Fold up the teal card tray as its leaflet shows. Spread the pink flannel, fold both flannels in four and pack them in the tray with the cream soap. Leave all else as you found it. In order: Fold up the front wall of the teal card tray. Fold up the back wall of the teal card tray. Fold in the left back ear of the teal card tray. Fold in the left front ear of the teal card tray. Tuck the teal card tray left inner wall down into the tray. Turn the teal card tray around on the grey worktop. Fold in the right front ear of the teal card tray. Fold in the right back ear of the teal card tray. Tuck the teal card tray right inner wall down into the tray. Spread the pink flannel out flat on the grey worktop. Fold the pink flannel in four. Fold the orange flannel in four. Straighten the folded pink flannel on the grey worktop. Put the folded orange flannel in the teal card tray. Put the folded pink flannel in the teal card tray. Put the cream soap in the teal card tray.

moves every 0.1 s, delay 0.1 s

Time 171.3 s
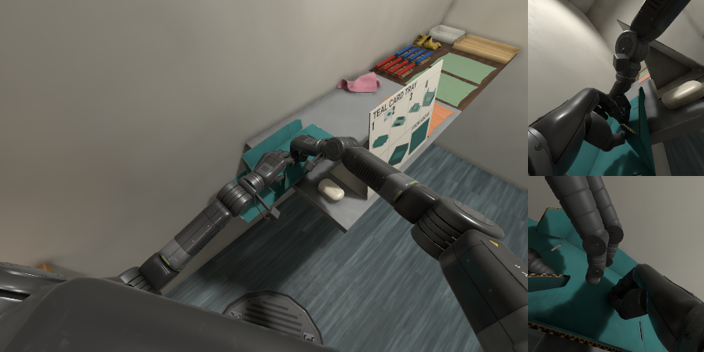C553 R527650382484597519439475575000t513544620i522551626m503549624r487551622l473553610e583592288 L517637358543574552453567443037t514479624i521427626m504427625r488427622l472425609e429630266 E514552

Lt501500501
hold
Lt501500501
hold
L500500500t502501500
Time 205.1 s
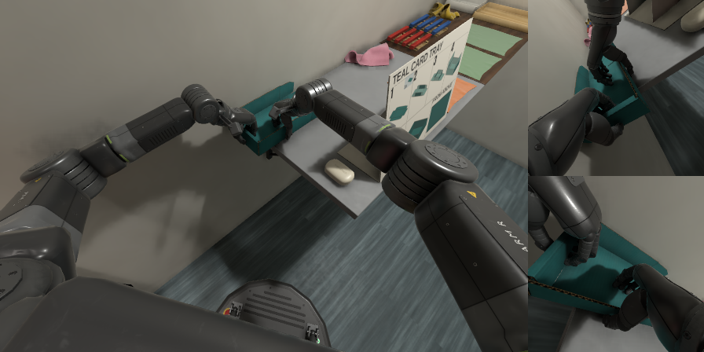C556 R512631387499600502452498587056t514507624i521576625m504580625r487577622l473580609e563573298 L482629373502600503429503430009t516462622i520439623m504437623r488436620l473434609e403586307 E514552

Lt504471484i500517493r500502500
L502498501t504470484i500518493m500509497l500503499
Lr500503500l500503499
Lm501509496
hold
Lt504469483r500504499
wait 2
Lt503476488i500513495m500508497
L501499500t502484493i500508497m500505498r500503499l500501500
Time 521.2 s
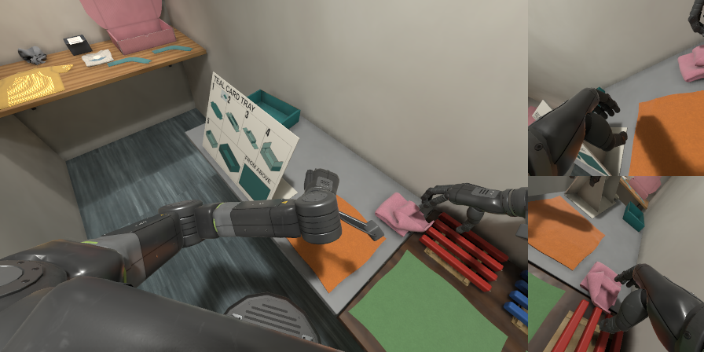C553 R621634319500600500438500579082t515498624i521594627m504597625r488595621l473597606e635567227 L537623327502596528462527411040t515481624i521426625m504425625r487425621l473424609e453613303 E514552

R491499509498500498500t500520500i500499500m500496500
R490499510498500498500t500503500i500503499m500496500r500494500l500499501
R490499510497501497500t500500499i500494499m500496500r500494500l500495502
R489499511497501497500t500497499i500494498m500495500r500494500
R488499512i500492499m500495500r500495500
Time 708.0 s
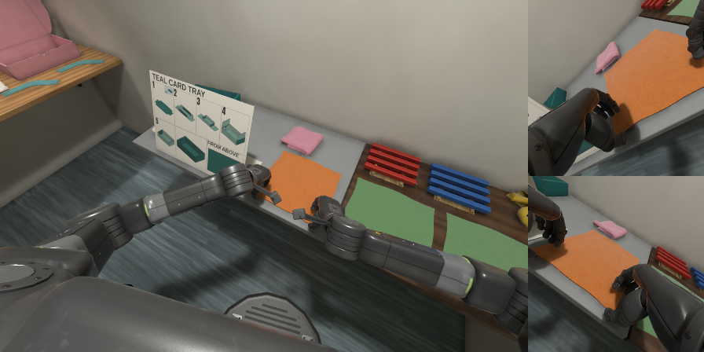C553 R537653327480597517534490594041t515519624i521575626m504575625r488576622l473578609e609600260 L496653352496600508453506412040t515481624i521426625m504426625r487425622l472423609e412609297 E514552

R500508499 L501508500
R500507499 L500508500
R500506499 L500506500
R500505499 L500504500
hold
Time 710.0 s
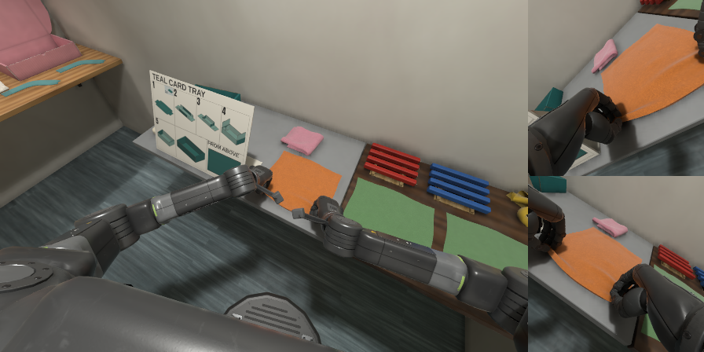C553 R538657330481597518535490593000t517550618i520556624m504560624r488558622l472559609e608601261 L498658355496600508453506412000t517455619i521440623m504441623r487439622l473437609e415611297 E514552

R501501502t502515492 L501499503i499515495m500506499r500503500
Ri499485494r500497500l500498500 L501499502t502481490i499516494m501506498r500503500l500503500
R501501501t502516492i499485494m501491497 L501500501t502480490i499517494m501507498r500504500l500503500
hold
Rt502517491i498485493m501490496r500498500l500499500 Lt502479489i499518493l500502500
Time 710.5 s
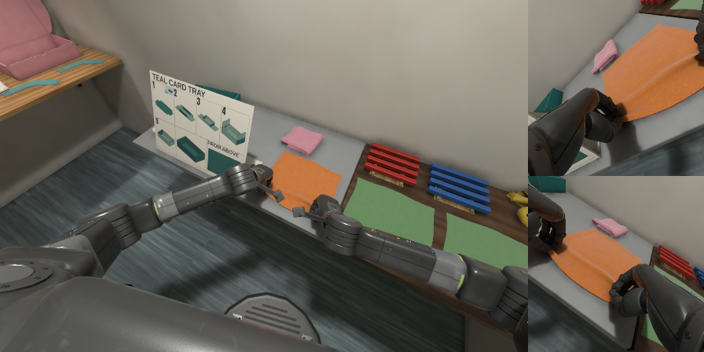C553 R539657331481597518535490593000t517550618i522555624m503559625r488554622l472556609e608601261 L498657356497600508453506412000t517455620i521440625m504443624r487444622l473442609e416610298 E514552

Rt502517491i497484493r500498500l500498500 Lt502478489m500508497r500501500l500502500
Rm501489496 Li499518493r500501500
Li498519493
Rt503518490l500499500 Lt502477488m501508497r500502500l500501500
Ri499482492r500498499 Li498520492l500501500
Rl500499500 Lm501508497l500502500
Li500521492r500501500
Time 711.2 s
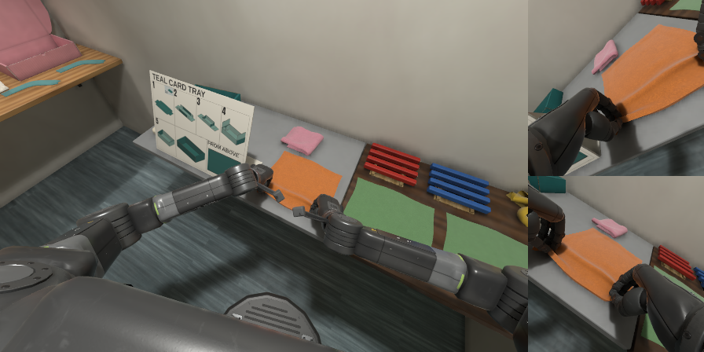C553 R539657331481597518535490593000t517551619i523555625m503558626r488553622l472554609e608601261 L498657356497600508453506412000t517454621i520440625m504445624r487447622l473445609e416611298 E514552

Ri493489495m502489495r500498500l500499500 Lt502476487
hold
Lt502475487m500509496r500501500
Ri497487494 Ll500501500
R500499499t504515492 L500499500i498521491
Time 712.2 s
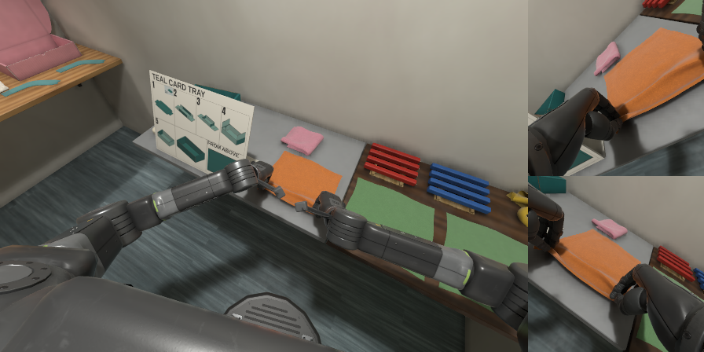C553 R539653331480597515534493594000t511554618i518550623m503561627r488551622l472552609e609599262 L499653357496600508453506412000t516454622i516441626m503447624r487450622l473447609e416610299 E514552

R504482505 L504482505r500501500
R502489503 L502489503
hold
hold
L500499499
R500499500i501487494
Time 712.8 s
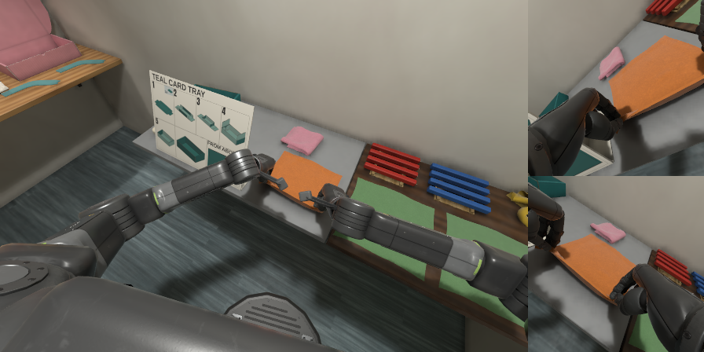C553 R540647333479597513533494594000t511554618i518550623m503561628r488550622l472552609e611595264 L500648359496600508453506412000t517454622i517441626m504447625r487451622l473448609e418608301 E514552

R502494503 L502493502
R505487507 L505486506
R507482510501500500500 L507482510501500499500
R508483512 L508483512
R508487512 L508486513501500500500e508492511
R509488514501501499500 L509487514
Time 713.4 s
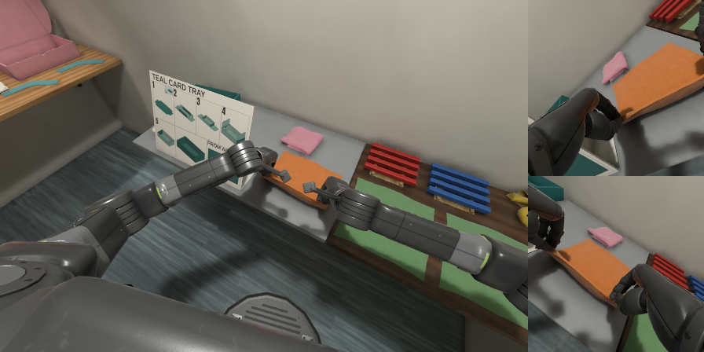C553 R542642337479597514533494594000t511554618i518549623m503561628r488550622l472552609e612592265 L502643362497600509453506412000t517454622i517441626m504447625r487451622l473448609e420606304 E514552

R510490514 L509490514501500500500
R511491515 L510491515501500499500
R511492516501500500500e503491504 L510492516
R511493517e502491505 L511493517502500499500
R511496517502500500500e501494504 L511496517
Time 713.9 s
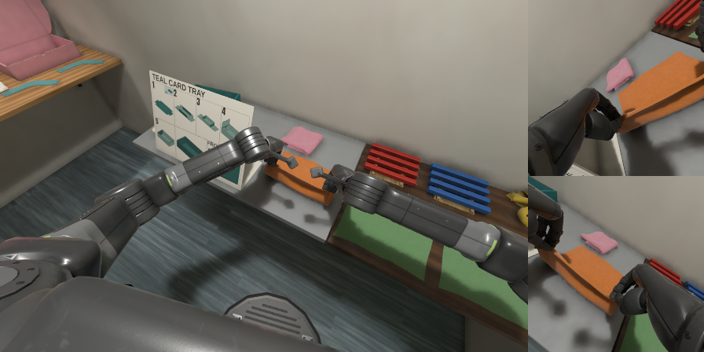C553 R547638344480597515534493594000t511554618i518549623m503561628r488550622l472552609e613589267 L507638370498599510453508412000t517454622i517441626m504447625r487451622l473448609e426603309 E514552

R511499516502501499500e500497503 L511498516502501499500
R510502516503501499500 L510501516502500499500
R510503516 L510503516503500499500
R510505516503500499500 L510505516503500499500
R511506515503501499500 L511506515503501498500
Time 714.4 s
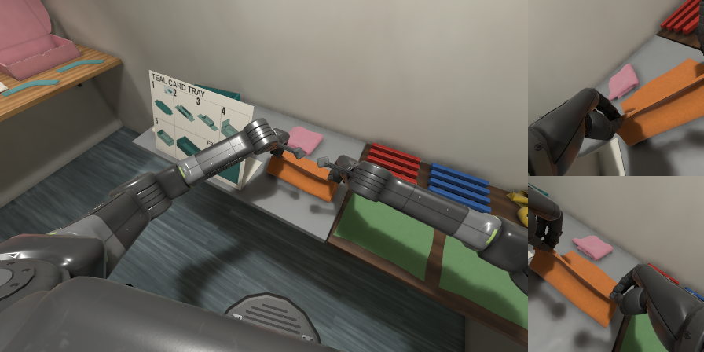C553 R553638353481596518535489593000t511554618i518549623m503561628r488550622l472552609e613587268 L512638378499599513453511412000t517454622i517441626m504447625r487451622l473448609e433602312 E514552

R510507515 L510507514
R509508514 L509509514
R508510514 L508510514
R508512513 L508512514
R508514512 L508513512
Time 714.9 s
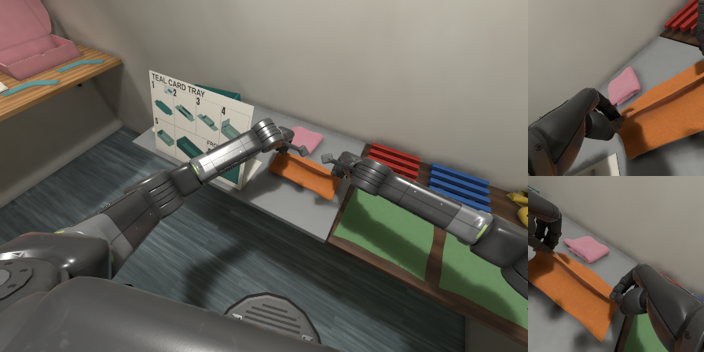C553 R558642361482596520535487593000t511554618i518549623m503561628r488550622l472552609e611588269 L517643386500599515453513413000t517454622i517441626m504447625r487451622l473448609e440602313 E514552

R507514510 L507515510
R505513507 L505513508
R503510505e496501503 L503510505
R502506503 L501505502
hold
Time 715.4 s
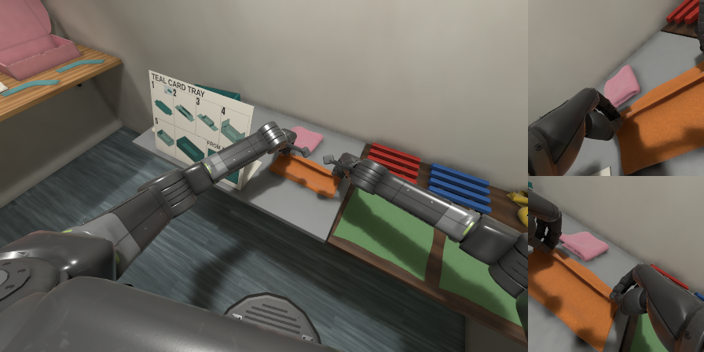C553 R561649366482596520535487593000t511554618i518549623m503561628r488550622l472552609e608590271 L520649391500599515453513413000t517454622i517441626m504447625r487451622l473448609e446602314 E514552

hold
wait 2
R499499499
L500499500
R500499500
R501499502 L501499501
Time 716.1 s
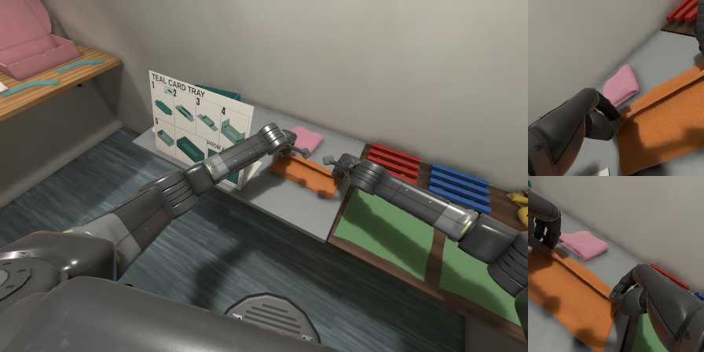C553 R561650366482596521535487593000t511554618i518549623m503561628r488550622l472552609e608590271 L520650391500599515453514413000t517454622i517441626m504447625r487451622l473448609e446602314 E514552

R501500503 L500500501
R501500503 L501500502
R501500503 L501500501
R502500503 L501500501
hold
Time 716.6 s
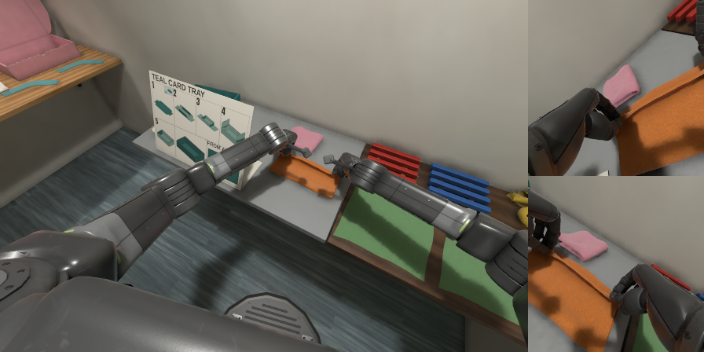C553 R562651368482596521535487593000t511554618i518549623m503561628r488550622l472552609e607590272 L521651392500599515453514413000t517454622i517441626m504447625r487451622l473448609e448601314 E514552

hold
hold
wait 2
R500499500t508515492 L500499501t502476487m500508496r500499500
R501498501t506505499i501493497m501488495r500503500l500503500 L501498502t500487494i503516494m500504498r500496500l499497500
R501498503t505488505i502504501m501495497r500508500l500505500 L501498503t499504501i503506498m500497500r500492500l500493500
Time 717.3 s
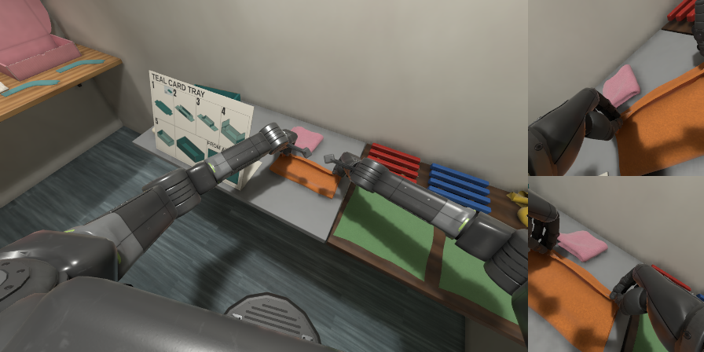C553 R562651369482596521535487593000t511554618i518549623m503561628r488550622l472552609e607590272 L521651393500599515453514413000t517454622i517441626m503447625r487450622l473448609e448601314 E514552

R501498503t505483506i501508502m501496497r500508500l501506500 L501498502t498510503i504502500m501495501r500492500
R500498503t505475506i501513502m501502497r500509500l500510500 L501498502t496516503i502496499m501490501r501491500l500491500
R501498503t506480506i501507502m501498498r500503500l500505500 L501498502t496511502i502499499m500495501r500496500l500495500
R501497503t502488502i501508501m500505500r500507500l500507500 L501497503t498510501i500493500m500493500r500493500l500492500
R501497502t500498500i501503500m500502500r500503500l500503500 L501497503t500501500i500499500m500499500r500498500l500497500
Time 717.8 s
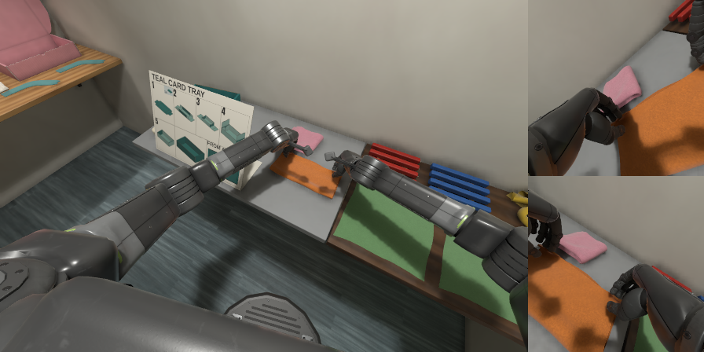C553 R563651370482596521535487593015t516530625i521560626m504560625r488560621l473562609e606590273 L522651394500599515453514413015t515469625i522439625m504438626r488439622l473438609e450600315 E514552

R500496502t499496499i500508499m500508500r500508500l500508500 L501496502t501505499i499494500m500494499r500493500l500493500
R500496502t499501499i500501499m500501500r500501500l499502500 L501496502t501500500i500499500m500499500r500498500l500498500
R500495502t500496500i500505500m500505500r500506500l500506500 L501495501t500506500i500494500m500494500r500494500l500494500
R500494502t500496500i500504500m500504500l500504500 L501494501t500504500r500496500
R500493500 L500493500i500496500
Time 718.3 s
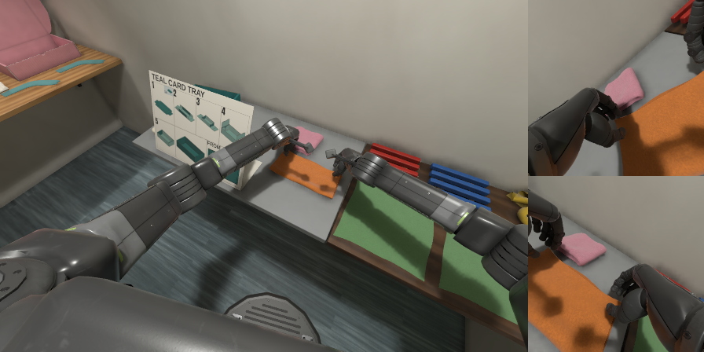C553 R564649372482596521535487593024t515527624i521566625m504566625r488567621l473569609e606589274 L523649396500599515453514413026t515474625i521433625m504433625r487432622l473430609e451599315 E514552

R500492499i500502500r500502500l500502500 L499492499
R499490498 L498490498
R499487498 L498488498
R498486498 L499486498
R499486498 L499486498
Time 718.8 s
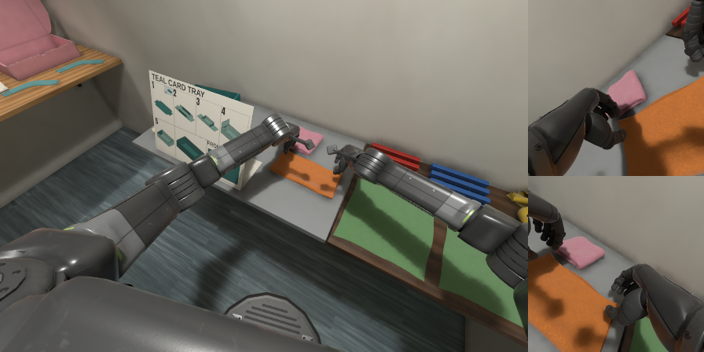C553 R563645372482596521535487593031t515524624i521570625m504570625r488570621l473572609e607588274 L523645396500599515453514413031t515476624i521430625m504430625r487430622l473428609e450598316 E514552

R499489499 L499488498
R499491499 L499491499
R499495499 L499494499
hold
hold
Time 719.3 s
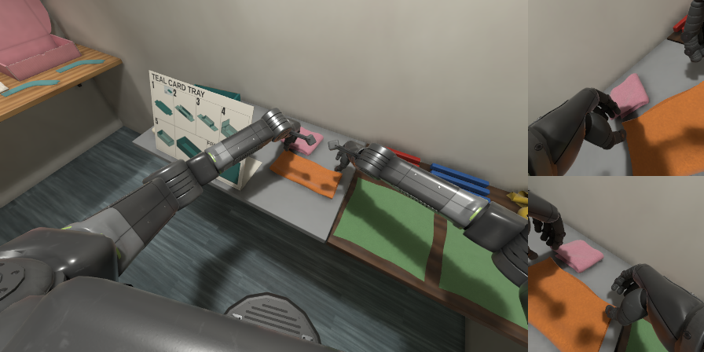C553 R563641371482596521535487593031t515524624i521570625m504570625r488570621l473572609e608586274 L523641395500599515453514413031t515476624i521430625m504430625r487430622l473428609e449597317 E514552

hold
R501497494501498499500e505495498 L500499498500498500500t500501500i500499500m500499500r500499500l500498500e501498502
R503494489501496498500 L502499497500496500500t500502500i500498500m500498500r500498500l500497500
R506490483501493498500 L503498496500494500500i500498500r500498500
R507489479501492497500 L504498494500494500500t500502500i500498500m500498500r500498500
R508488477501491497500 L504498494500495500500t500502500i500498500r500498500l500499500
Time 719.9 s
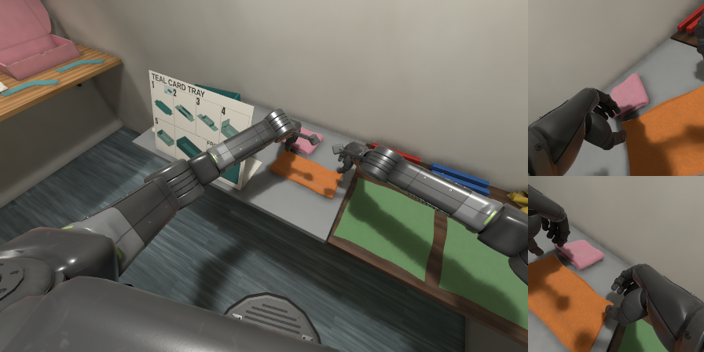C553 R565639367483596521529485594031t515524624i521570625m504570625r488570621l473572609e612584271 L524641394500599515458514410034t515478624i521429625m504428625r487428622l473425609e450597317 E514552

R506488477501490496500 L504499494499495500500t500503500i500498500m500498500r500498500l500498500
R506488477501490496500 L504499495499495500500
R505490477501491497500 L504499495499494501500t500502500i500498500m500498500r500498500l500498500
R505491476501491497500 L504500494499493500500t500502500m500498500
R505491477501491497500 L506500493499491499500t500502500i500498500m500498500r500498500l500498500
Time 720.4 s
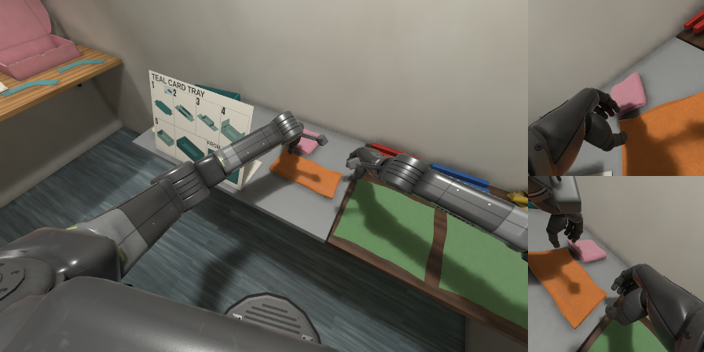C553 R568634356485597520513482597031t515524624i521570625m504570625r488570621l473572609e621579262 L526641392497599514466512407040t515481624i521426625m504426625r487425622l473423609e453598316 E514552

R504491477502490496500 L506501491498490499500i500498500m500498500r500498500
R503491477501490497500 L507501491498490499500t501502500i500498500m500498500r500498500l500498500
R502492477502490497500 L508502490498490499500i500498500m500498500r500498500l500498500
R502492477502491497500 L509503490498490499500t500502500i500498500m500498500r500498500l500498500
R501493477502491497500e510488482 L510504489498490499500t500502500i500498500m500498500r500498500l500498500
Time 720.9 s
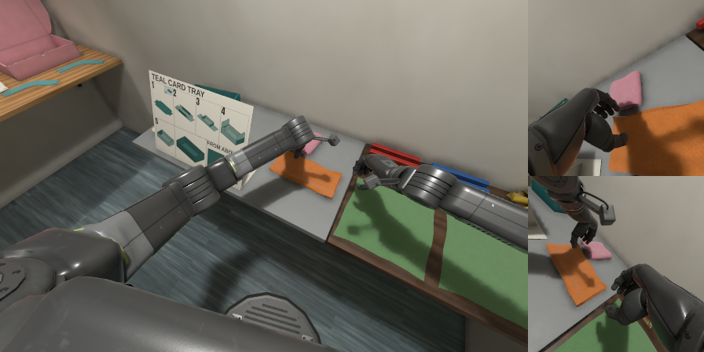C553 R571630345487597521496478598031t515524624i521570625m504570625r488570621l473572609e627574252 L530642388497599510482510402045t515483624i521423625m504423626r487422622l473420609e459599315 E514552

R501493477502491497500e510487482 L509504489498489499500t500503500i500498500m500498500r500498500l499498500
R500494477502491497500 L509505489499490499500i500498500m500498500r500498500l499498500
R500495477502490497500 L509506489498490499500t500502500i500498500m500498500r500498500l500498500
R499494477503490497500 L509506489498490499500t500502500i500498500m500498500r500498500l500498500e516495498
R499494477503491497500 L509505489498489499500t500502500i500498500m500498500r500498500l500498500e515491501
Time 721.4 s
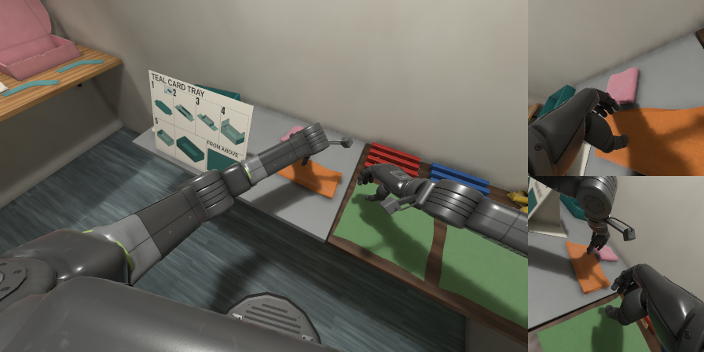C553 R571627335489597523480475595031t515524624i521570625m504570625r488570621l473572609e632569243 L535645383498600507499507400051t515486624i521420625m504420626r487420622l472417609e467600312 E514552

R498495476502491497500 L508505490498489499500t500502500i500498500m500498500r500498500l500498500e513489502
R498495478502491498500 L507506491498490499500t500502500i500498500m500498500r500498500l500498500e514489502
R498496482502492498500 L506506493498490499500t500503500i500498500m500498500r500498500l500498500e514489501
R498498486501494498500 L505505494499490499500i500498500m500498500r500498500e514489501
L503505496498490499500t500502500i500498500m500498500r500498500l500498500e514489501
